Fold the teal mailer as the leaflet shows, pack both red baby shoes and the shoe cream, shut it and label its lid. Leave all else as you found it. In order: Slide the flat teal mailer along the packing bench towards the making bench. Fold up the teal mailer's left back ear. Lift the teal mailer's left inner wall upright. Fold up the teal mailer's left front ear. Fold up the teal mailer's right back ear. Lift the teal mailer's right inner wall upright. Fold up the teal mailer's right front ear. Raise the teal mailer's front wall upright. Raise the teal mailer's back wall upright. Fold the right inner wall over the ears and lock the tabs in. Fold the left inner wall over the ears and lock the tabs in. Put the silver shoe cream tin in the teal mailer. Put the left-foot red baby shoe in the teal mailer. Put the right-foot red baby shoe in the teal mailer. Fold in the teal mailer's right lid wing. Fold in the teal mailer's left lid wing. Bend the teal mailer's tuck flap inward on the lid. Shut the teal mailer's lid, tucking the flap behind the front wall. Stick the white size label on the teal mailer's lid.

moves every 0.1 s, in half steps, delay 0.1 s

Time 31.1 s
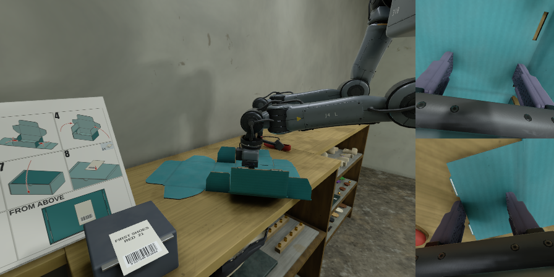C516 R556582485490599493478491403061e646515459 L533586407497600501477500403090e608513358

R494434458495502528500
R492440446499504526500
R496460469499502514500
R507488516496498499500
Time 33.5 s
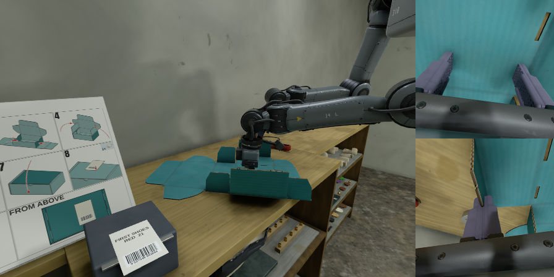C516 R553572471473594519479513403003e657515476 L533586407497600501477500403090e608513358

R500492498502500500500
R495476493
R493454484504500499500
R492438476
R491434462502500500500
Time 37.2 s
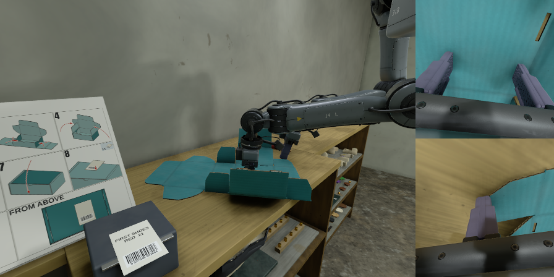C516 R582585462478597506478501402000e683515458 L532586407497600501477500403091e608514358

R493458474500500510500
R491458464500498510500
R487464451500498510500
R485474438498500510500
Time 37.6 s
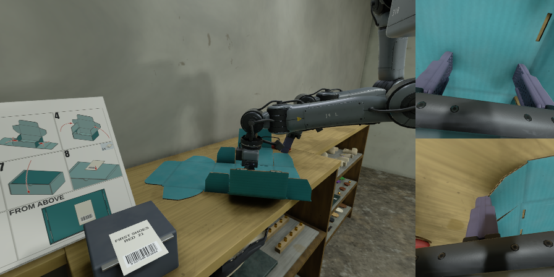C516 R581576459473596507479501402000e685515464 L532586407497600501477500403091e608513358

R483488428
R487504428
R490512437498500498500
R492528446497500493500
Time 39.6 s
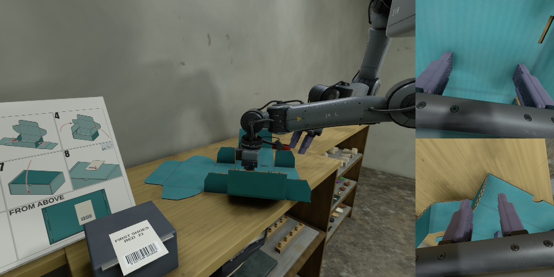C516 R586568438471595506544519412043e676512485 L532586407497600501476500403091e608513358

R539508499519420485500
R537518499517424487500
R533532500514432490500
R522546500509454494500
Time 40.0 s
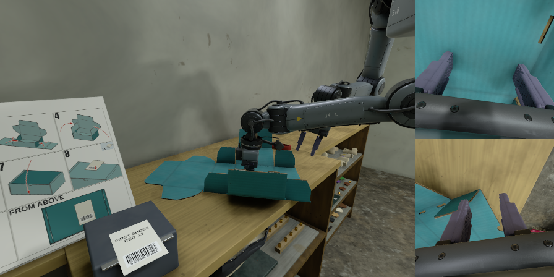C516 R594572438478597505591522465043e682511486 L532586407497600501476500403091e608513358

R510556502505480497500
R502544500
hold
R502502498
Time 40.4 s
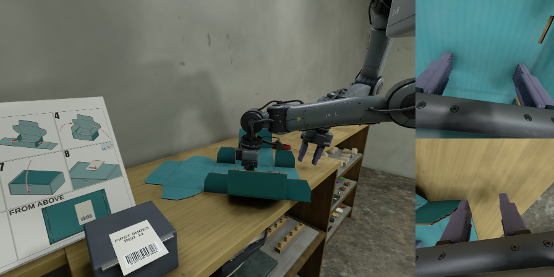C516 R596581438479598505596521480043e680511487 L532586407497600501476500403091e608513358

hold
hold
R499502496500502500500 L510518492
R490502490 L507522485
R484498489500502500500 L505524483
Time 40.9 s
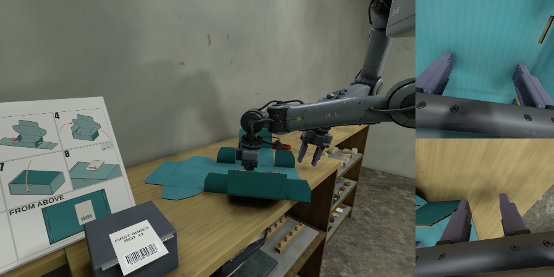C516 R595581438479598505595521479043e679511487 L532586407497600501476500403091e608514358

R485496495
R484486501 L505524485
R485474503
R479466504
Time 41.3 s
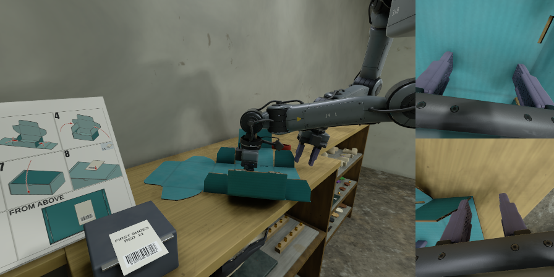C516 R592580437479598505595521478043e677512484 L532586406497600501477500403090e608513358

R473462505
R464462505500500502500
R456466508501502506500
R451474511502500509500
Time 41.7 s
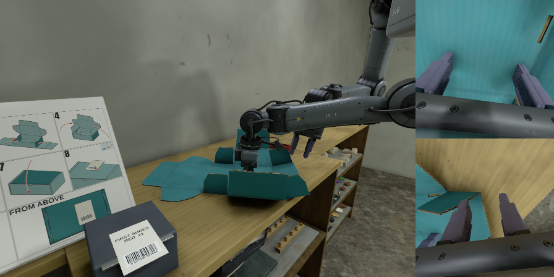C516 R586572438479598505595521478043e677514479 L531586406497600501478500402090e608513358

R449482513502500511500
R451492511502500511500
R451500511502500509500
R455506512502500509500
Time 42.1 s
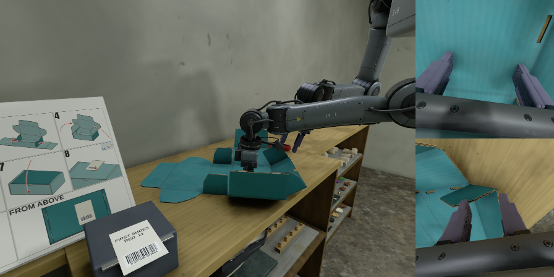C516 R573567441471596507593529478043e668514480 L531586406497600501478500402090e608513358

R459514512501500506500
R465516512503500507500
R470512507502498511500
R468510476491496513500e487502495
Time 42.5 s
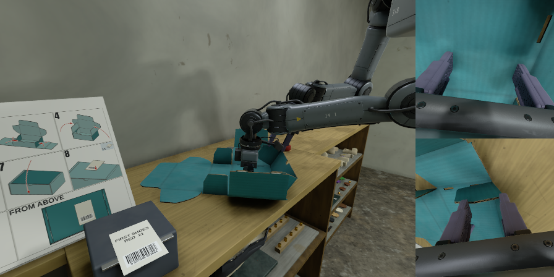C516 R565566443465593508591536479044e662513483 L531586406497600501479500402090e608513358

R466514424477490512500e500514449
R501500496500500502500 L501500496500500500500
R498498498500500502500
hold
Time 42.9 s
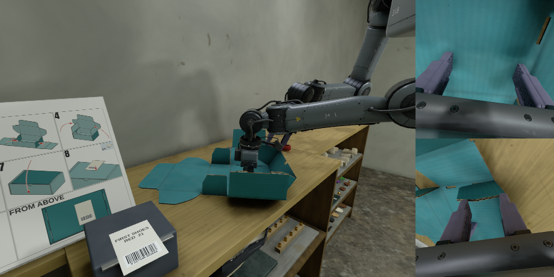C516 R563565442464593507591536480043e662514481 L531586405497600500479499402090e607514358

hold
R502502500
hold
hold
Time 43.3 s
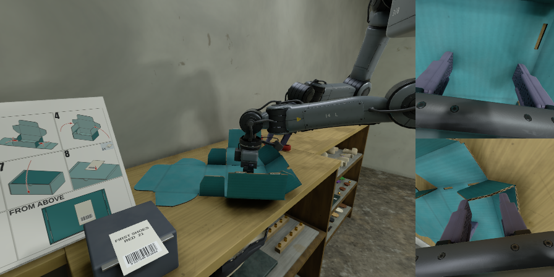C516 R563565442464593507591537480043e662514482 L531586405497600501479500402090e608514358

hold
hold
hold
hold
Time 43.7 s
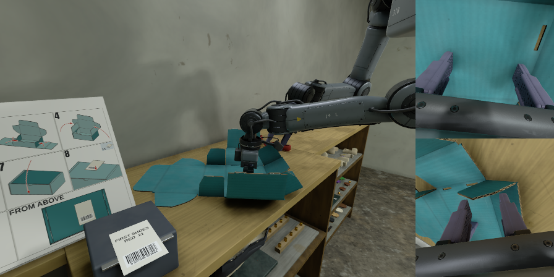C516 R563565442464593507591537480043e662514482 L531586405497600501479500402090e608513358

R511490498500500500512 L500496500500500500504
R529480497500498498500 L498492500500498500500
R562492498499488482500 L483496493500488500500
R584514498496480469500 L468502488500480500500
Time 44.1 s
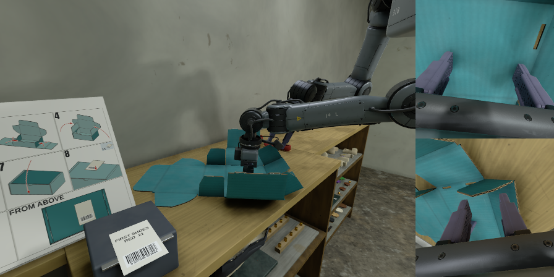C516 R566563442464593507591537480047e665514483 L531585405496600501479500402090e608513358

R570540495496486477500 L480512488500486500500
R541552500500494490500 L497522493
R515534505 L508524500
R502514502 L511530496
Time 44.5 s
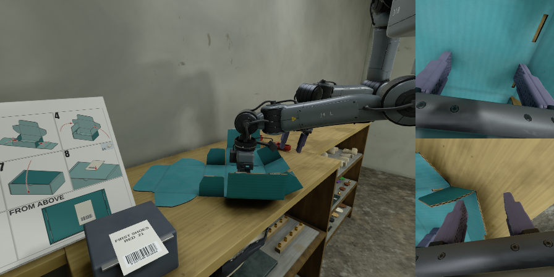C516 R580571442479598502597521489055e676515472 L526586403496600500489500401094e605512359

R490504500 L513532496
R477502504
R464494505501500504500
R458488506500500508500
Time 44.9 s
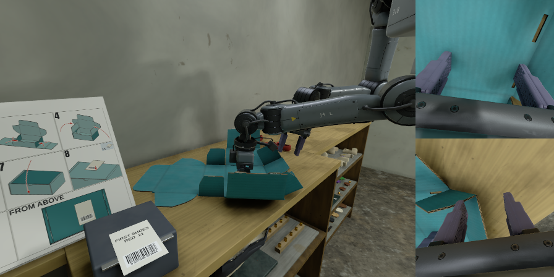C516 R576571442478598502597522489054e672516472 L526586403496600500489500401094e605512359

R456492506500500508500
R456496506501500506500
R456502508501500506500
R458506506501500506500
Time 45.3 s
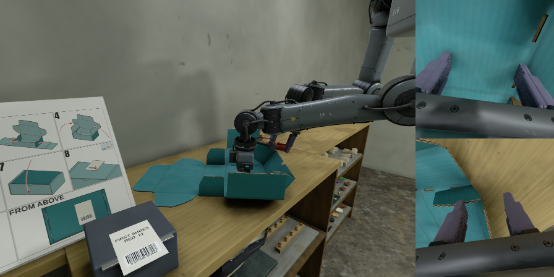C516 R566568443471596503595529489055e665516474 L526586403497600500489500401094e605512359

R462510507501500506500
R466514506501500506500
R481512504
hold
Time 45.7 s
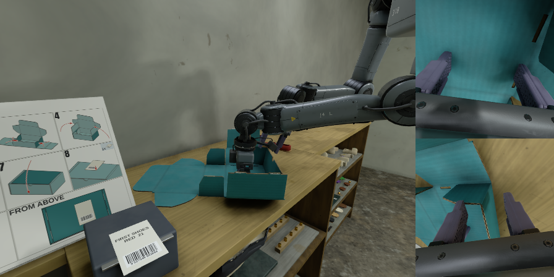C516 R557569444466594504593534490055e659515476 L526586403497600500489500401094e605512359

hold
hold
R480500500501500504500
R458494494498498510488
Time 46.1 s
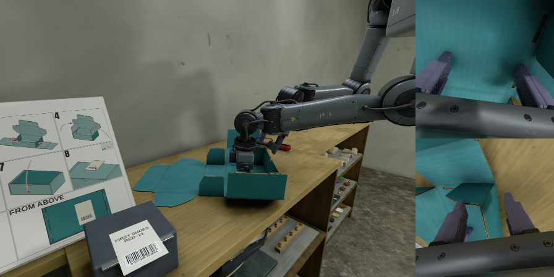C516 R556569444465594504593535490055e659515476 L526586403497600500489500401094e605512359

R466490453484492509500
R491494407468486506500
R498496396462484505500e518512404
R495498418464486505500e510506414 L513532496
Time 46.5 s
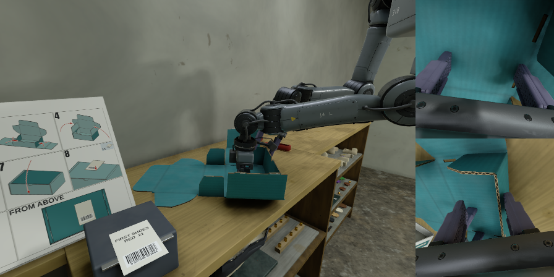C516 R550568431460591488592539491050e656516469 L526586403497600500489500401094e605512359

R497498453477492504500e495500473
R501500484e483498533
R500500498e476494561
Re471490566
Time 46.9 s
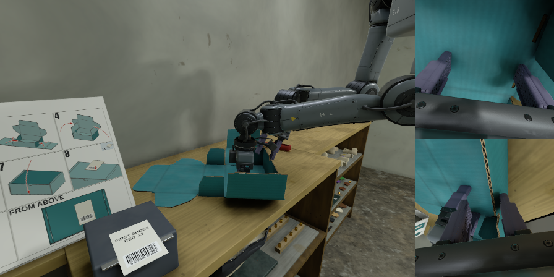C516 R549568423460588474592539490044e656516463 L526586403496600500489500401094e605512359

Re469484567
Re467480565
Re463478564
Re461474564
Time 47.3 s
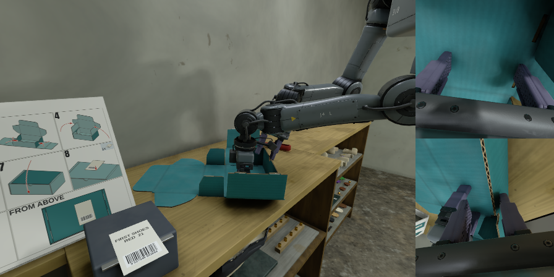C516 R549568423460588474592539490044e647512480 L526586403496600500489500401094e605512359

Re458470559
Re445456575
R501500506e450456562
R504502503500500500500e456460549
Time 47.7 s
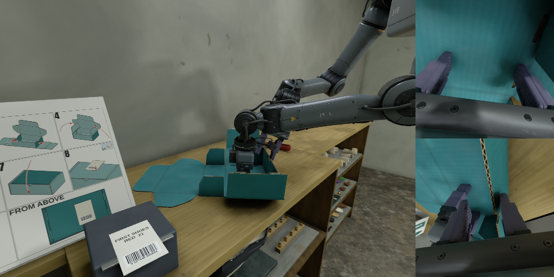C516 R549568422460587473591539490044e639507489 L526586403496600500490500401094e605512359

Re455458544
R506504503501500496460e453458534
R520516502499500475460e451474499
R534526502495500454460e448490466
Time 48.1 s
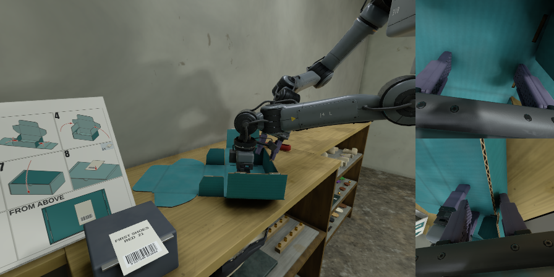C516 R550568422463589473593536490043e629498498 L526586403496600500490500401094e605512359

R524520501495500450500
R510508502496500455463
R504502503499500473500
R504502503500500490500
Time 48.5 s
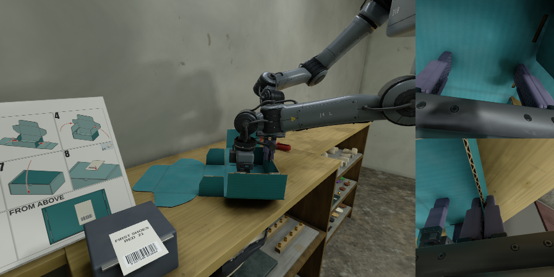C516 R553571422495595469599502490003e615495488 L526586403496600500490500401094e605512359

hold
R506504503 L513530496
R509512504 L506516499
R513522507 L501500504500506500500
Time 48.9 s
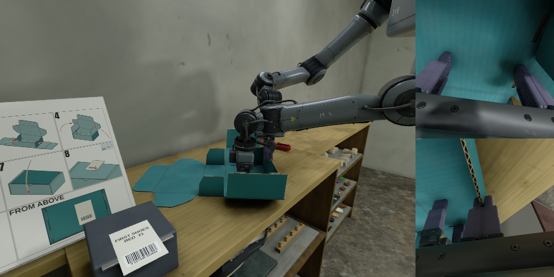C516 R553571422495595469599501490003e615494487 L526586403497600500490500401094e605512359

R513524507 L500486508500526500500
R513524507 L496474511500550502500
L482476509498570500500
L468482508498582500500
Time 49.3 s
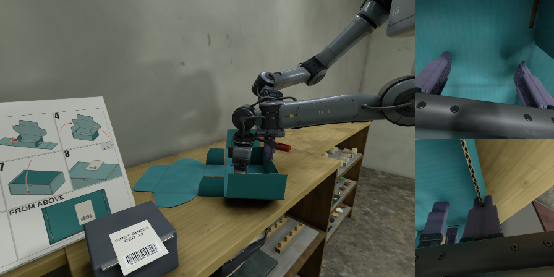C516 R554571422494595469599503489003e615495488 L525583405497600501464499407094e604512358

L454488507498586500500
L450494507498588498500
L448494506498588498500
L448496506498588498500
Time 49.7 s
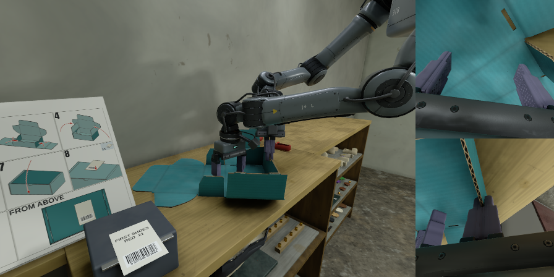C516 R554571422494595469599502489003e616495488 L513580406498600500410499457094e589506360

L451498501498586498500
L457498490500576498500
L472502464500546500500
L483506448500516500500
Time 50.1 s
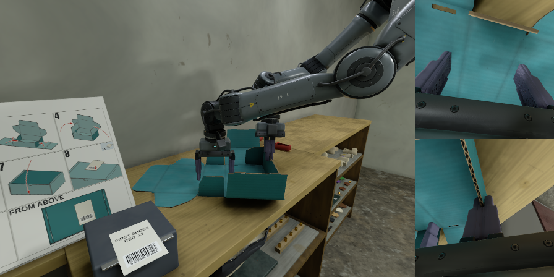C516 R554571422495595469599502489003e616495488 L503579403500600500401500510094e577499359

L495508462
L500502488
hold
L504502501
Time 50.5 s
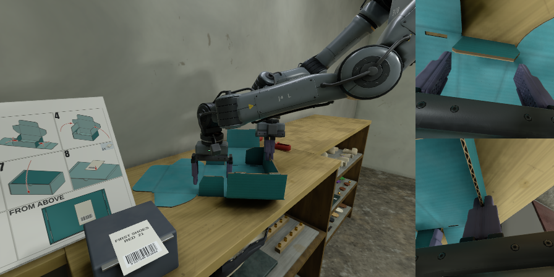C516 R554571422494595469599502489003e616495488 L502580398500600500401500511094e577500357

hold
hold
L504502501
L506502503
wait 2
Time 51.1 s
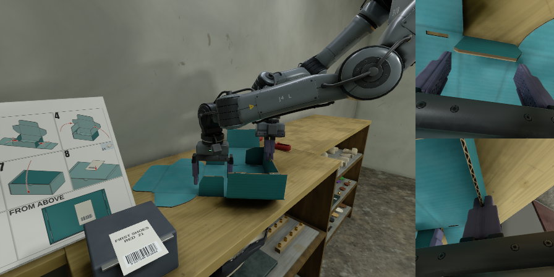C516 R554571422494595469599502489003e616495488 L503580399500600500401500511094e577500357

hold
L498502469
L497502442
L505502452500498500500
L516502481
